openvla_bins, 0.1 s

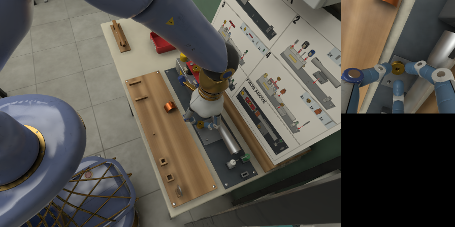R 94 20 624, -1 49 87, 96 -23 15, 25, tips 0 -20 146, 18 10 146, -18 11 146. Base. Camera 593, 2 -50 -87

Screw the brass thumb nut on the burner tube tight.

128 128 128 129 106 90 15 128 126 128 129 129 128 127 129 128 128 128 128
